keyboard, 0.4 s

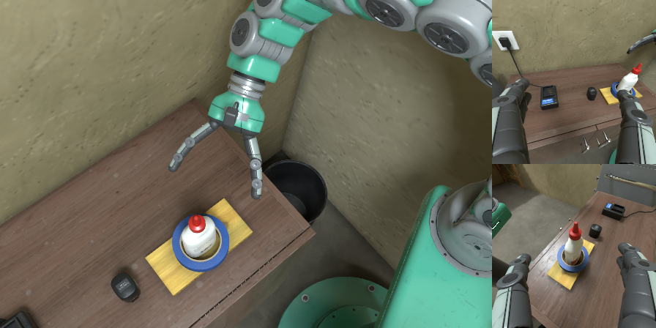R -16 745 306, -30 59 -75, -95 -8 31, 126, tips 0 -75 146, 12 74 147, -12 74 147. L -196 688 -61, -38 38 84, 91 1 41, 126, tips 0 75 145, 12 -74 147, -12 -74 147. Camera 939, 4 91 40, 100 -5 0

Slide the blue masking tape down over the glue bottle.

esc
